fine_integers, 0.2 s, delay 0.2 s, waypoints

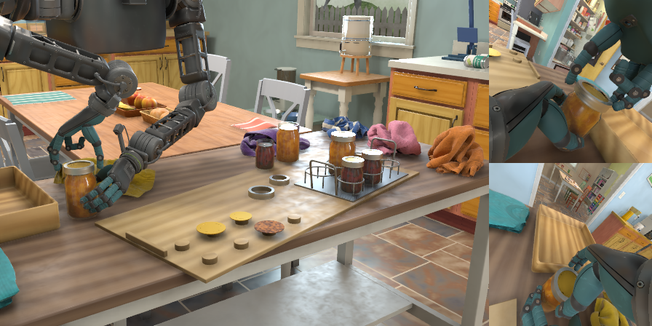R 283 -329 127, 0 0 -100, -71 -71 0, 80, tips 15 -1 124, 24 94 125, 7 94 125, -10 40 66. L 285 -324 48, -37 -81 -45, -90 43 -2, 67, tips 16 -7 124, 21 -89 126, 4 -88 126, -12 -86 122. Base. Camera 1327 -977 496, -61 73 -30, 77 64 1
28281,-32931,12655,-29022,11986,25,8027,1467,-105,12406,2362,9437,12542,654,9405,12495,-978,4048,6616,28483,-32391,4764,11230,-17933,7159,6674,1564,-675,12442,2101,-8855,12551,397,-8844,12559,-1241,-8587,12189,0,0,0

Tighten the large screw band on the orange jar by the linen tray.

28259,-32819,12709,-29032,11969,35,6009,1517,1095,12456,2362,8587,12542,653,8606,12495,-976,4048,6626,28598,-32381,4811,11322,-17872,7188,5154,1828,-4178,11840,2078,-6888,12444,448,-7779,12450,-1265,-8010,12168,-1,-5,0
